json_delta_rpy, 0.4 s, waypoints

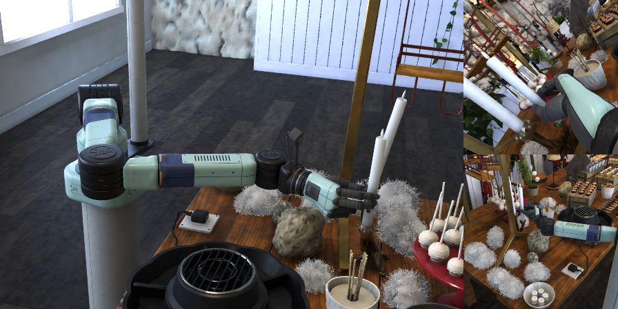R 133 786 188, -42 90 -13, 90 43 8, 14, tips 21 35 124, 24 64 126, 7 64 125, -10 43 56, -22 42 51. Camera 1235 935 747, -84 -36 -41, -41 91 4

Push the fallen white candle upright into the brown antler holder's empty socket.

{"arm": {"position": {"x": -3.8, "y": 0.5, "z": -15.6}, "rotation": {"roll": -1.2, "pitch": 0.1, "yaw": 0.2}, "grip": 0.00, "thumb": {"thumb_x": -0.9, "thumb_y": 31.1, "thumb_z": -14.9}, "index": {"index_x": -3.2, "index_y": -21.3, "index_z": -8.2}, "middle": {"middle_x": -2.0, "middle_y": -16.8, "middle_z": -7.2}, "ring": {"ring_x": -0.1, "ring_y": 0.2, "ring_z": -0.2}, "little": {"little_x": 0.7, "little_y": -0.8, "little_z": -0.1}}}
